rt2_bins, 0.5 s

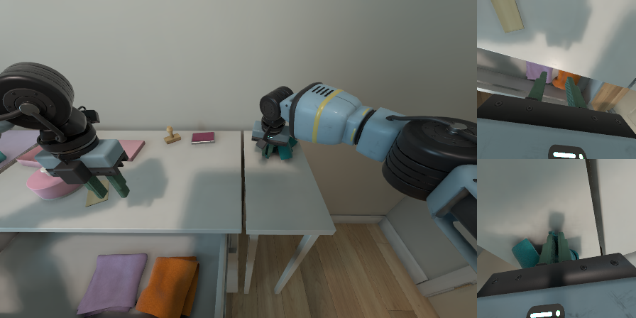R 702 -101 841, 21 1 -98, 23 97 6, 8. L 452 270 942, 1 1 -100, 4 -100 -1, 37. Base. Head 0 42. Camera 221 0 1243, 74 0 -67, 0 -100 0

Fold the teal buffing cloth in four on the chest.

0 118 134 159 131 133 109 243 131 137 129 128 128 185 169 128 128 128 128 128
